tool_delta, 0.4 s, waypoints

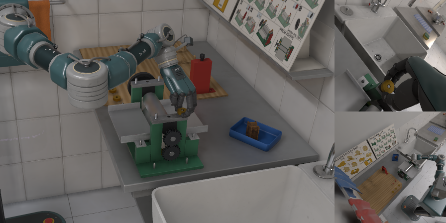R 83 710 1208, 0 100 1, 64 1 -77, 20, tips 15 29 124, 24 65 125, 6 64 125, -10 43 56, -22 42 51. Base. Camera 1739, 3 51 86, 100 -6 0

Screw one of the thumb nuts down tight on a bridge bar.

R500499501499500585485t505528489i498484494m500488495r500500500l501499501 B500500500
